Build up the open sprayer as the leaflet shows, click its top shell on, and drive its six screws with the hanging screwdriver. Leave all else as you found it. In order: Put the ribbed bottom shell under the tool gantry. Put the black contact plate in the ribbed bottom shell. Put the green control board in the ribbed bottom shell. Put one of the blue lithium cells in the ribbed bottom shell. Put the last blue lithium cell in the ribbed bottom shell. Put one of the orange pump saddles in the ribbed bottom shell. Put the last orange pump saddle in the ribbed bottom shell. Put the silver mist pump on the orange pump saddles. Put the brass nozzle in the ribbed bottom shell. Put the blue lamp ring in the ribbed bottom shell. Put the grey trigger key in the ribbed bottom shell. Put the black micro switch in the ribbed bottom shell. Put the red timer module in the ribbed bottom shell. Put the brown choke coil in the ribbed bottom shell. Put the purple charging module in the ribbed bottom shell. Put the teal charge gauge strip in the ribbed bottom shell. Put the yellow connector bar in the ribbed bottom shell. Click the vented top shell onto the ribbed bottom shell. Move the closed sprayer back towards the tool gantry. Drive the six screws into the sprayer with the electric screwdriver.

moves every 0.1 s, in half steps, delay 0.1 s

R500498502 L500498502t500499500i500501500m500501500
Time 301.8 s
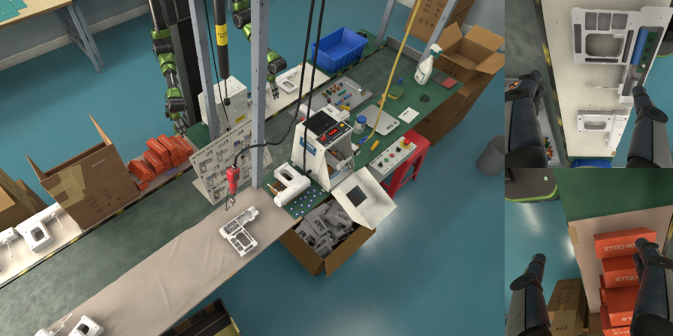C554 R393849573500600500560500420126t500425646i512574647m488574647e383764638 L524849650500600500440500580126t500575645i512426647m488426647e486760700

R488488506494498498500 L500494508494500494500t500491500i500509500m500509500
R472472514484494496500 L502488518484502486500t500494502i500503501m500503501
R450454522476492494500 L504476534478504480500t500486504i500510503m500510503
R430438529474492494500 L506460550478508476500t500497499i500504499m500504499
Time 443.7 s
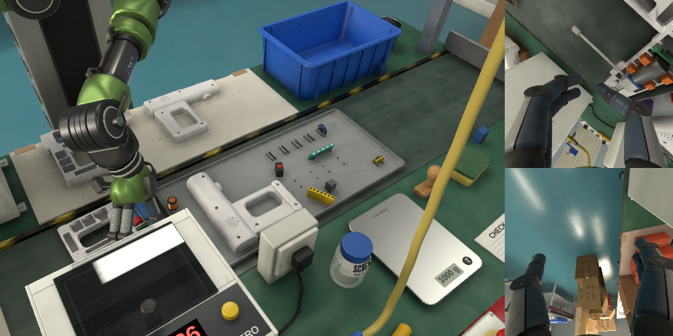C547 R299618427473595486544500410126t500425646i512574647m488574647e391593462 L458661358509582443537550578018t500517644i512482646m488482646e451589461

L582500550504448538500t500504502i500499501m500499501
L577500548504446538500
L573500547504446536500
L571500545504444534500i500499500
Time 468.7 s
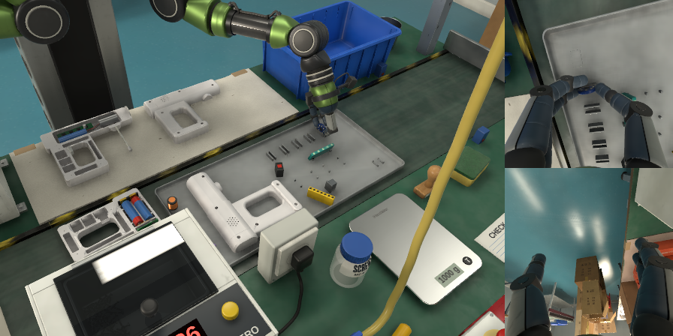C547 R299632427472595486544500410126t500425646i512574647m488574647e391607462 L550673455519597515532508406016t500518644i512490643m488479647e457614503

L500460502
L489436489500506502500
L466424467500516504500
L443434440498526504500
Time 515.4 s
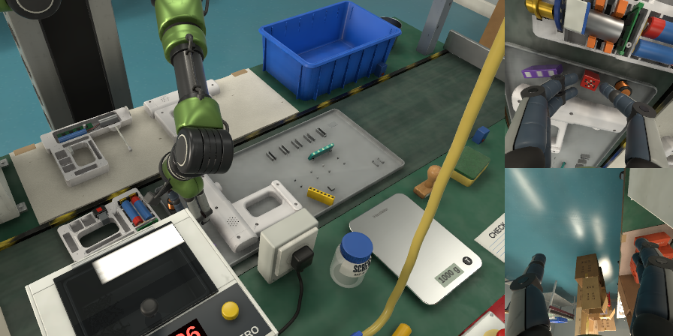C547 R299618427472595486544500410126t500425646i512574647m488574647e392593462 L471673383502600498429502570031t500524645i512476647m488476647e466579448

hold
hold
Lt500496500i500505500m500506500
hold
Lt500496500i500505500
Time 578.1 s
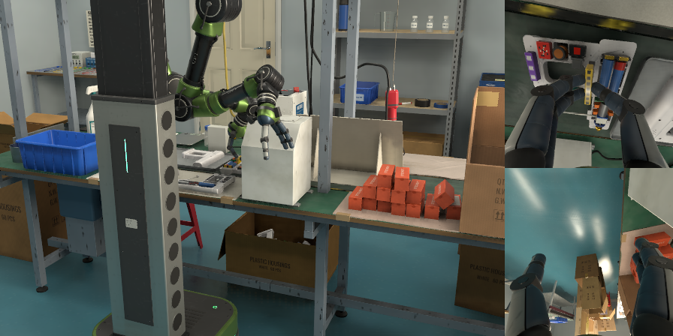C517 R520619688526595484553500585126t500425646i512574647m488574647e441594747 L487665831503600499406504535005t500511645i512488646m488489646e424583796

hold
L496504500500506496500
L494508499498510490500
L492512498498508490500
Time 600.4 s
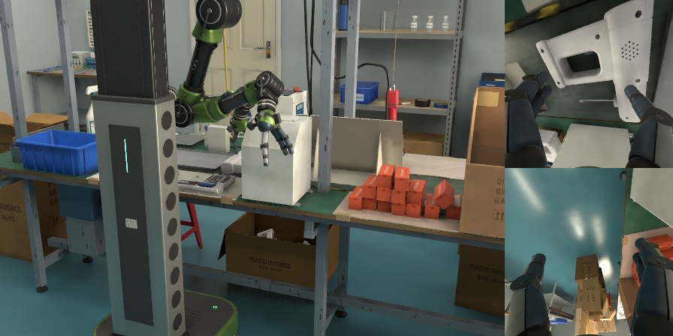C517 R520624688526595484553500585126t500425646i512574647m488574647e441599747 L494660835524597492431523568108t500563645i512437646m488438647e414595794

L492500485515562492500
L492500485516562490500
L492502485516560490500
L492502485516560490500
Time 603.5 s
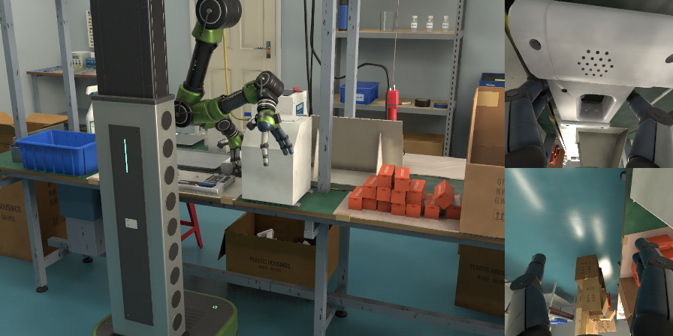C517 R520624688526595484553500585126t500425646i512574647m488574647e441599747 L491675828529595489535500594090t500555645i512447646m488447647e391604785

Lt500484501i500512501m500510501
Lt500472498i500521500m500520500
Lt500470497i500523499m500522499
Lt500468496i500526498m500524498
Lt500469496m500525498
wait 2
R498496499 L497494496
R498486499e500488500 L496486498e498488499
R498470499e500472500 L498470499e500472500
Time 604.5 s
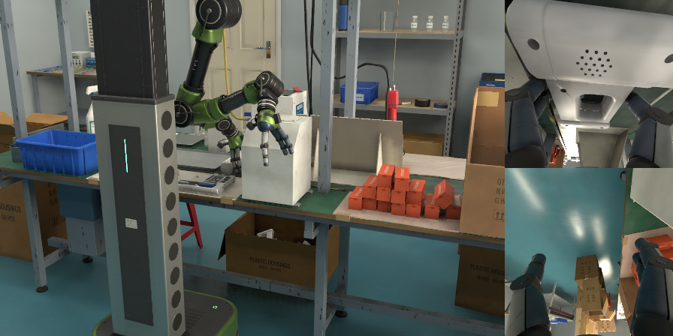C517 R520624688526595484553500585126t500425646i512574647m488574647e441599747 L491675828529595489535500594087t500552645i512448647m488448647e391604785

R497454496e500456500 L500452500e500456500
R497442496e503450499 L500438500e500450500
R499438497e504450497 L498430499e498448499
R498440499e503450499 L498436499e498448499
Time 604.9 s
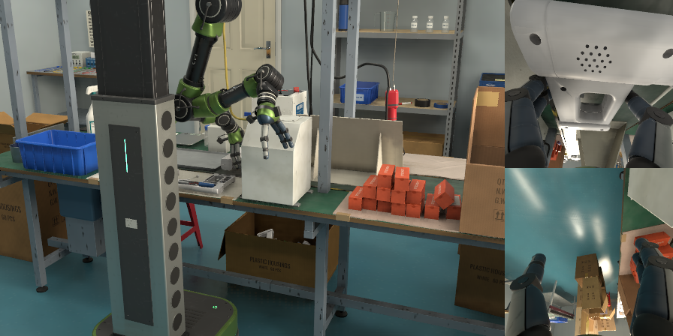C517 R520617688526595484553500585126t500425646i512574647m488574647e441593747 L491669828529595489535500594087t500552645i512448647m488448647e391598785

R498446499e500448500 L498442499e500448500
R496446498e500448500 L498444499e500448500
R496448498e500448500 L498444499502500501500e500448500
R496450498e500448500 L498446499e500448500
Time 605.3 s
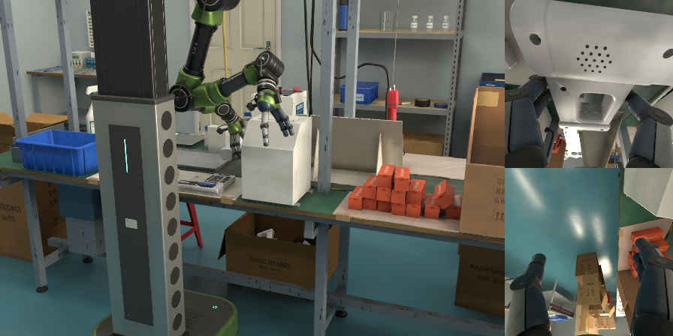C517 R520606688526595484553500585126t500425646i512574647m488574647e442582747 L491657828529595489535500594087t500552645i512448647m488448647e391587784

R498450499e500448500 L498446499e500448500
R498448499e500448500 L498444499e500448500
R498448499e500448500 L498444499e500448500
R499454497e497448501 L498452499e500448500
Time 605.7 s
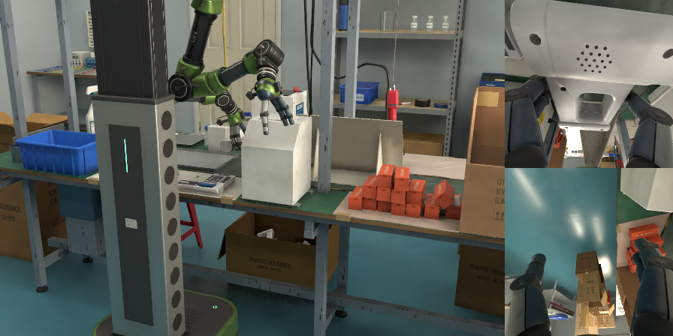C517 R520598688526595484553500585126t500425646i512574647m488574647e442575747 L491649828529595489535500594087t500552645i512448647m488448647e391580784

R497466496e495450502 L498464499e502452501
hold
hold
R498498499
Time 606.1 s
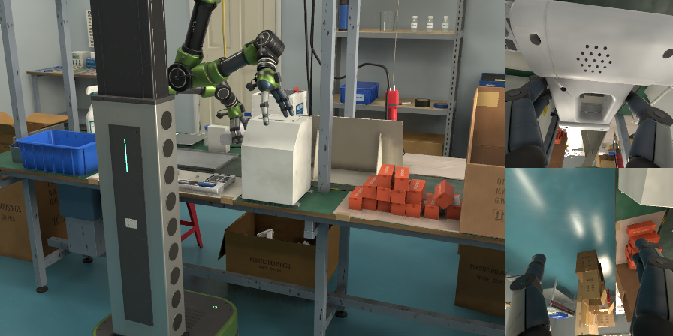C517 R520592688526595484553500585126t500425646i512574647m488574647e441567747 L491643828529595489535500594087t500552645i512448647m488448647e391572785

hold
hold
hold
L484488514502496501500
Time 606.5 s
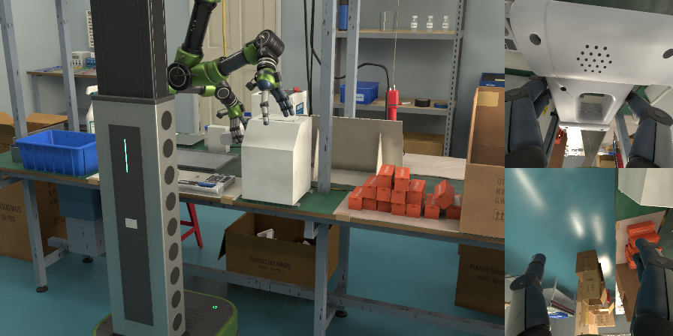C517 R520592688526595484553500585126t500425646i512574647m488574647e441567747 L491643828529595489535500594087t500552645i512448647m488448647e391572785

L469480536502488501500
L450468558504480502500
L435462573504474502500
L425456577504472502500
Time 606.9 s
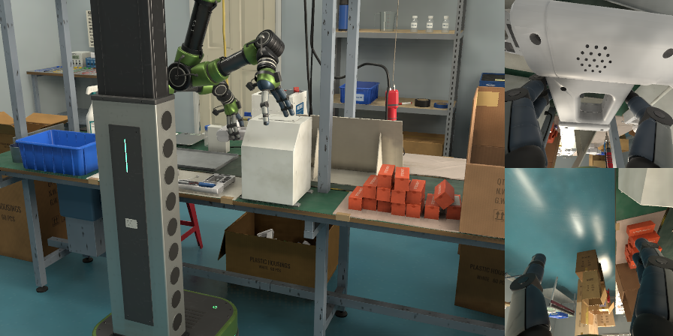C517 R520592688526595484553500585126t500425646i512574647m488574647e441567747 L486639835529595492527500596087t500552645i512448647m488448647e389572785

L418454576504470502500
L415452574504470502500
L410454570504470502500
L408452564504470502500
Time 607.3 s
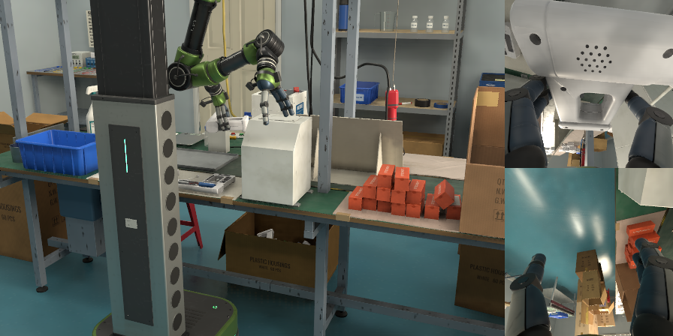C517 R520592688526595484553500585126t500425646i512574647m488574647e441567747 L470631851530596499507498600087t500552645i512448647m488448647e382573784

L405452558503468504500
L400450554503468504500
L398450548501468503500
L397448543502468501500
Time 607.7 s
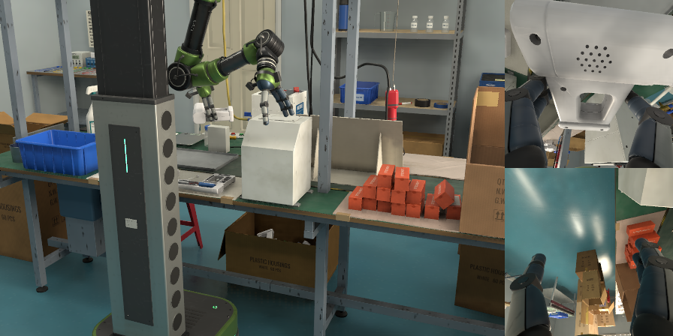C517 R520592688526595484553500585126t500425646i512574647m488574647e441567747 L453623861528596505488498599087t500552645i512448647m488448647e377574781

L396448536502468501500
L392448530504468502500
L390448524501468503500
L389446517501466503500
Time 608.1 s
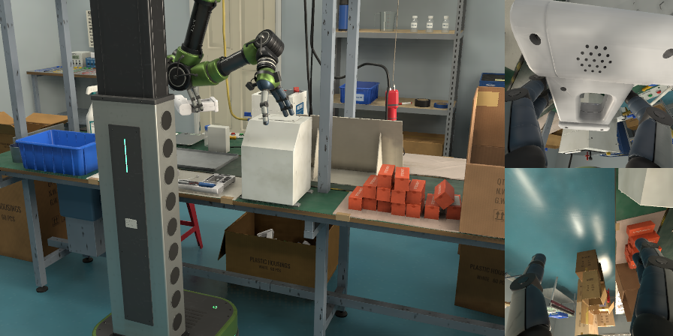C517 R520592688526595484553500585126t500425646i512574647m488574647e441567747 L435614868527596511469497595087t500552645i512448647m488448647e373574777

L390446511501466503500
L391446505502466501500
L390446497502466501500
L391444491500466500500
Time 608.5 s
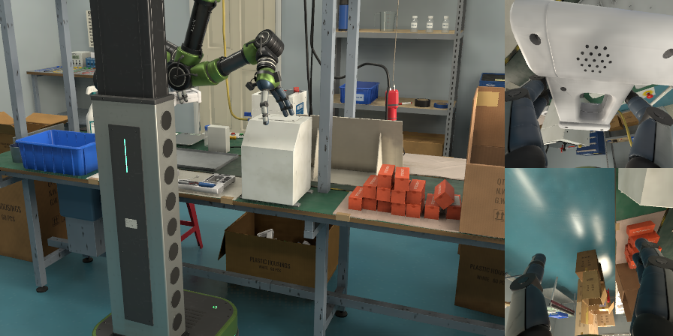C517 R520592688526595484553500585126t500425646i512574647m488574647e441567747 L418606870525596516452497588087t500552645i512448647m488448647e371574774

L390444484499464502500
L393442477499464502500
L394444471500464500500
L398442463500464500500
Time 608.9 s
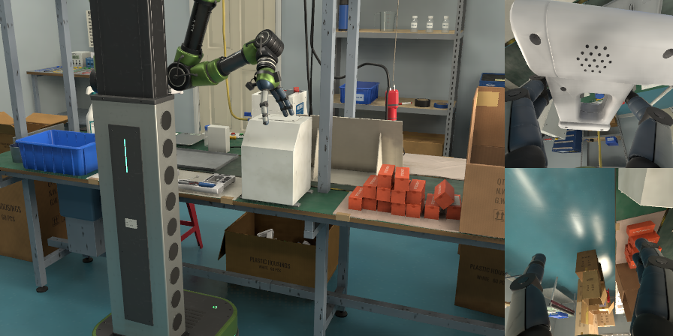C517 R520592688526595484553500585126t500425646i512574647m488574647e441567747 L399597868521595521435498576087t500552645i512448647m488448647e369573768

L400442458500464500500
L407444453500466500500
L414446449500466500500
L428454452500470500500
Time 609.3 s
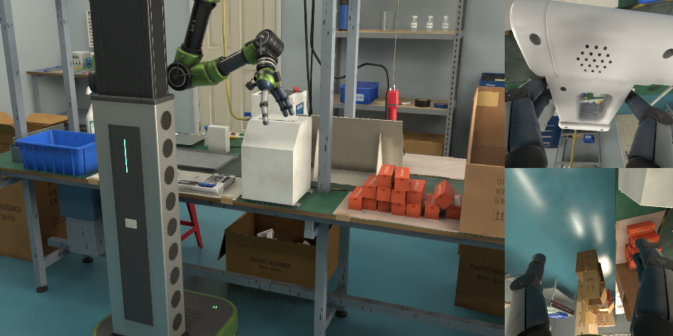C517 R520592688526595484553500585126t500425646i512574647m488574647e441567747 L381587861518595525420499560087t500552645i512448647m488448647e369573762

L444462459500476500500
L467476473500486500500
L485486486
hold
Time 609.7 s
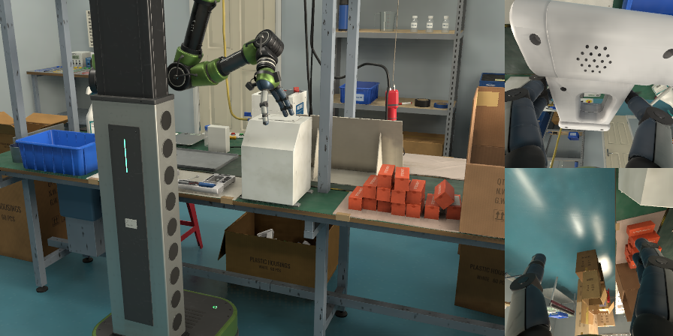C517 R520592688526595484553500585126t500425646i512574647m488574647e441567747 L372582855516595528413500549087t500552645i512448647m488448647e370572757

hold
L500498500499500502500
hold
hold
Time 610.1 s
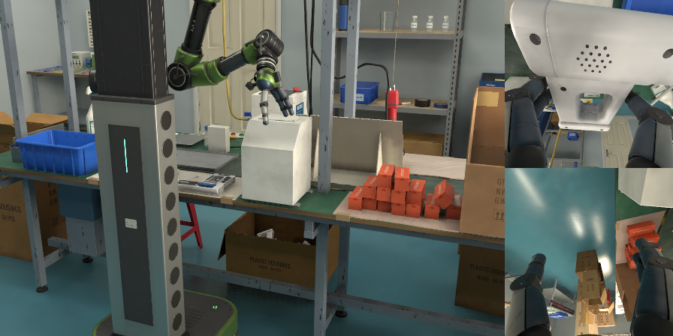C517 R520592688526595484553500585126t500425646i512574647m488574647e441567747 L372582855515595527413500549087t500552645i512448647m488448647e370572757

hold
hold
hold
L502496496
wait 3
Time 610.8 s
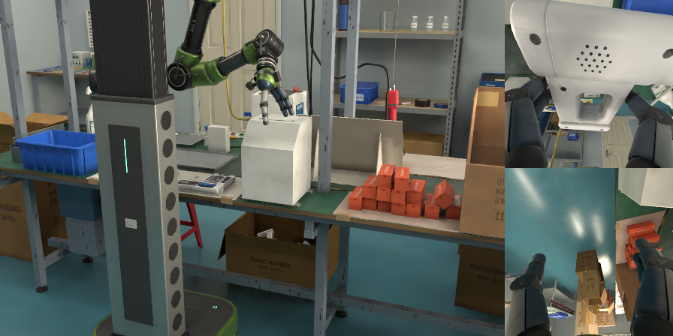C517 R520592688526595484553500585126t500425646i512574647m488574647e441567747 L372581855515595527413500549087t500552645i512448647m488448647e370572757

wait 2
B499498499
B499497498
L502498496499500502500 B499497498
L502496496 B498496498
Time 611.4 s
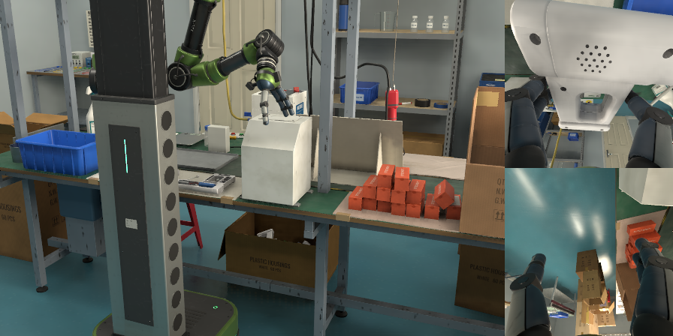C517 R520592687526595484553500585126t500425646i512574647m488574647e442567747 L373582854515595527413500549087t500552645i512448647m488448647e371572757

B497495497
B497494496
B497493496
B497492496
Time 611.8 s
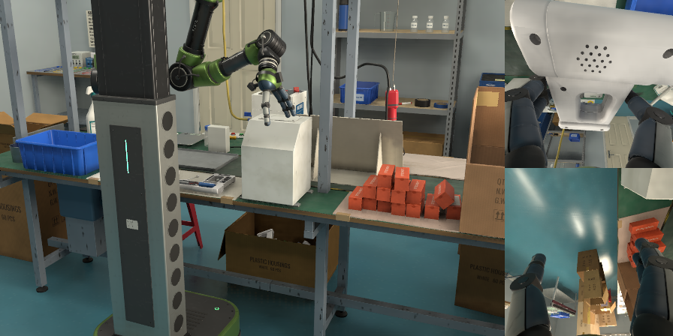C517 R521591684526595484554500584126t500425646i512574647m488574647e443567745 L376582853515595527413500550087t500552645i512448647m488448647e372572756

B497492495
L501498498 B496492495
B496491495
B496491495
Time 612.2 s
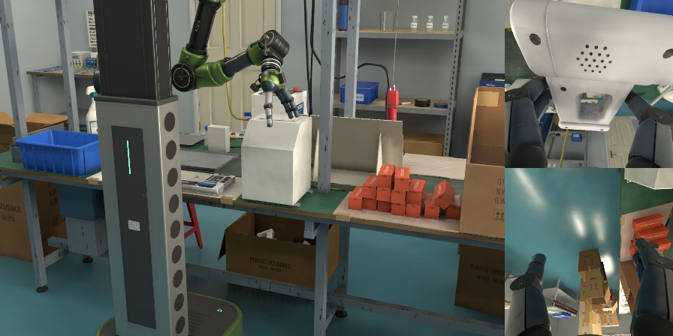C517 R523592680526595483555500584126t500425646i512574647m488574647e446567742 L380582851516595526414500551087t500552645i512448647m488448647e375572753

B496491494
B496490494
B496490494
B495490494
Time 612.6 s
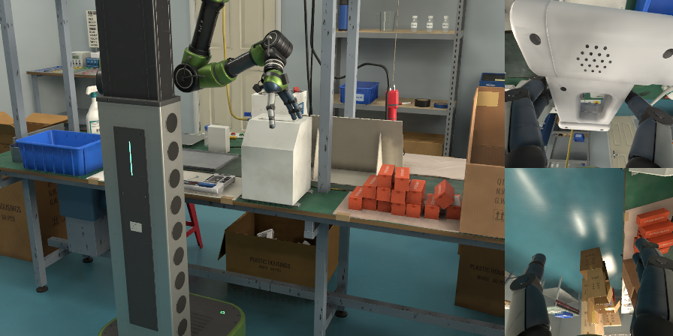C517 R525591674526595483557500582126t500425646i512574647m488574647e450567737 L386582847516595526415500553087t500552645i512448647m488448647e379572750

B495490494
B496490494
B496491495
B496491495
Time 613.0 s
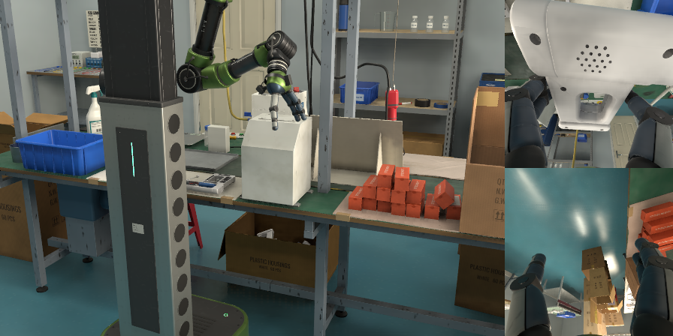C517 R527592669525595482558500581126t500425646i512574647m488574647e452567734 L390582845516595526416500554087t500552645i512448647m488448647e382572748

B496492495
B497492495
B497493496
B497494496
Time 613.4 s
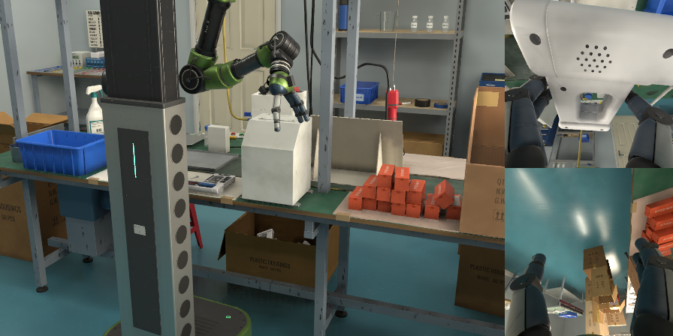C517 R529592664525595482559500581126t500425646i512574647m488574647e455567730 L395582842517595526417500555087t500552645i512448647m488448647e384572745

B498495496
B498495497
B498496498
B499497498
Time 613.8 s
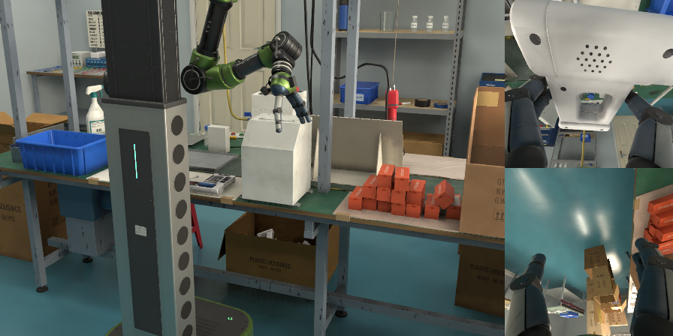C517 R530592661525595482560500580126t500425646i512574647m488574647e457567728 L397582841517595525417500556087t500552645i512448647m488448647e386572744

B499498499
hold
hold
B500499499
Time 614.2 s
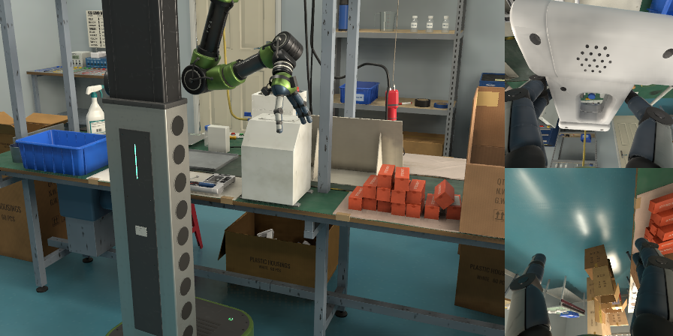C517 R530592660525595482560500580126t500425646i512574647m488574647e457567727 L398582840517595525417500556087t500552645i512448647m488448647e387572743

B500498498
B499497498
B498496498
B498495498
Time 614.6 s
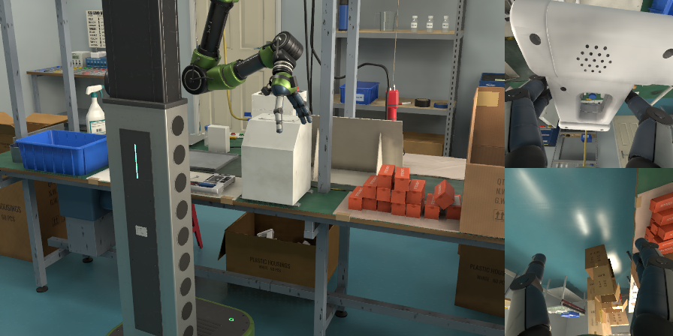C517 R530591659525595481561500580126t500425646i512574647m488574647e458567726 L399582839517595525418500557087t500552645i512448647m488448647e388572742

B498495497
B497494496
B497493496
B497492496
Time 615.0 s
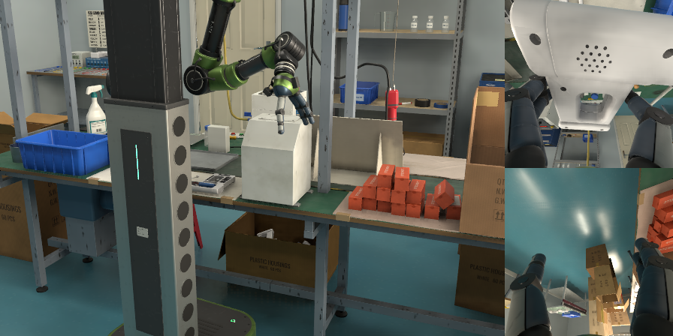C517 R531591656525595481561500579126t500425646i512574647m488574647e459567724 L402582838518595525418500558087t500552645i512448647m488448647e389572741

B496492495
B496491494
B496491494
B496491495
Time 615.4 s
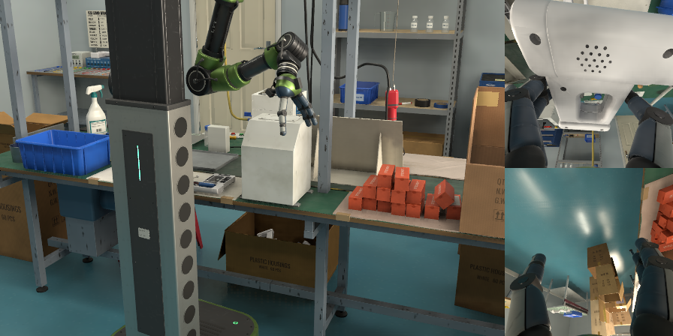C517 R533592651524595481563500578126t500425646i512574647m488574647e462567719 L407582834518595525419500559087t500552645i512448647m488448647e393572738

B496491495
B496490494
B495490494
B495490494
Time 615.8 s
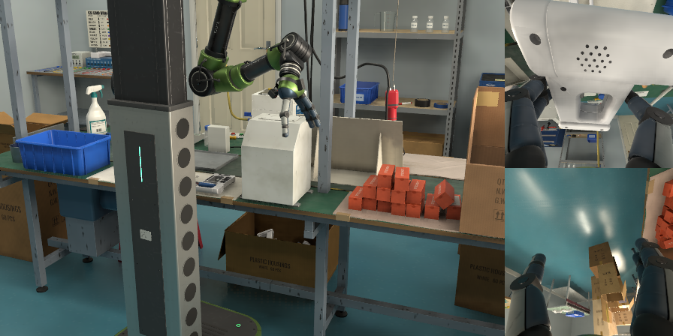C517 R534591646524595480564500577126t500425646i512574647m488574647e464567716 L411582832518595524420500560087t500552645i512448647m488448647e395572736

B496490494
B496490494
B496491494
B496492495
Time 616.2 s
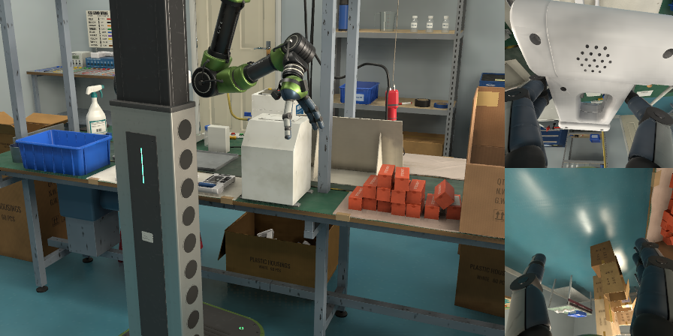C517 R536592640524595480565500576126t500425646i512574647m488574647e467567712 L416582828519595524421500562087t500552645i512448647m488448647e398572733

B496492495
B497492495
B497493496
B497494497
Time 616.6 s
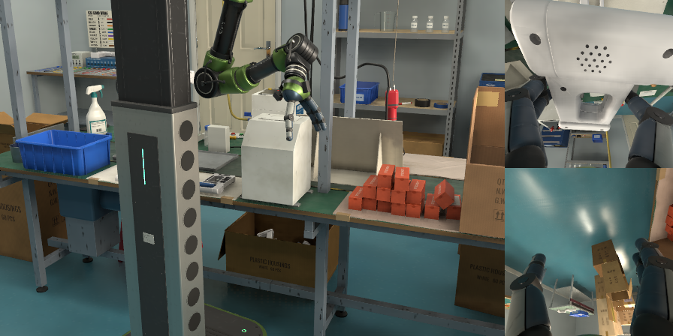C517 R537592636523595480566500575126t500425646i512574647m488574647e469567708 L420582825519595524422500563087t500552645i512448647m488448647e401572730

B497494497
B498495497
B499496497
B499497498
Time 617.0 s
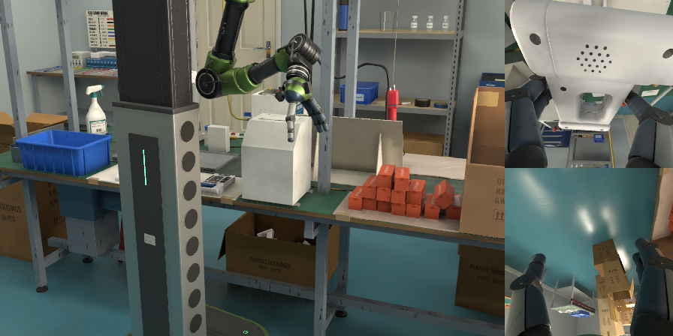C517 R538592633523595480567500574126t500425646i512574647m488574647e471567706 L422582823519595524423500563087t500552645i512448647m488448647e403572728

hold
hold
B500499499
hold
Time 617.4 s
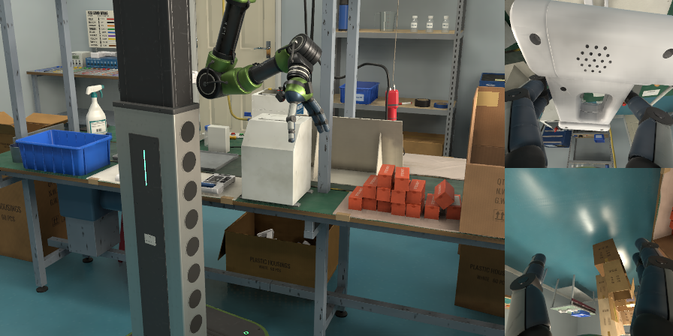C517 R538592632523595479567500574126t500425646i512574647m488574647e471567705 L423582823519595524423500564087t500552645i512448647m488448647e403572727

B499498499
B498497499
B498496498
B498496497
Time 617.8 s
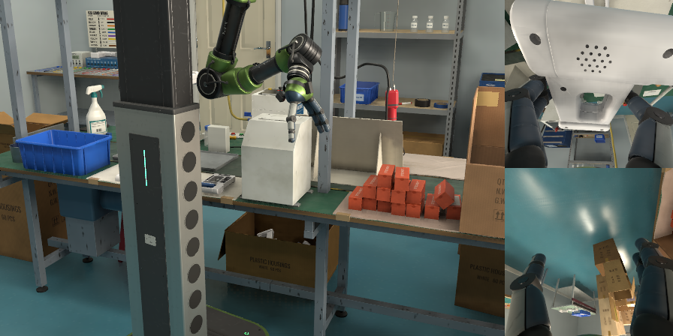C517 R538591631523595479567500574126t500425646i512574647m488574647e472567704 L424582822520595523423500564087t500552645i512448647m488448647e404572727

B498495496
B497494496
B497493496
B497492496
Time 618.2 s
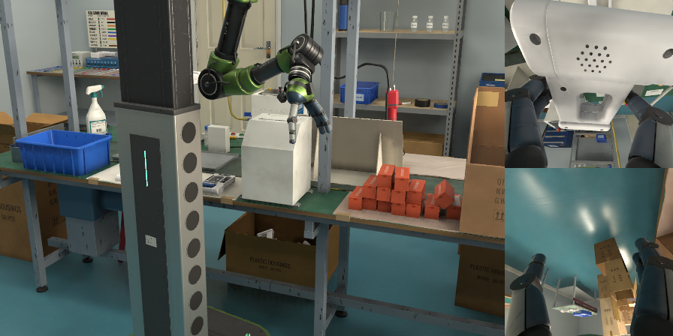C517 R539591627523595479568500573126t500425646i512574647m488574647e474567701 L427582820520595523424500565087t500552645i512448647m488448647e406572724

B497491495
B496491495
B496491495
B496491494
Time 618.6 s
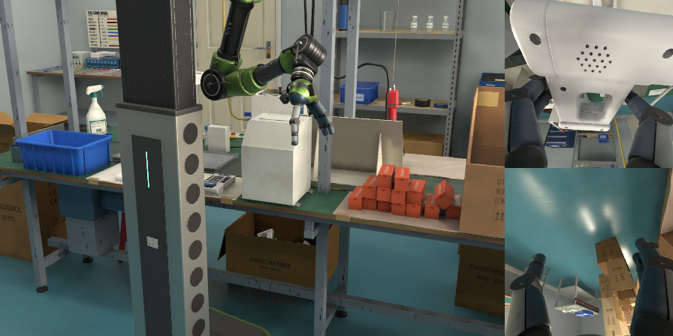C517 R540592623522595479569500572126t500425646i512574647m488574647e475567698 L431582817520595523425500566087t500552645i512448647m488448647e408572722

Li500525498 B495491494
B495490494
B496490494
B496490494
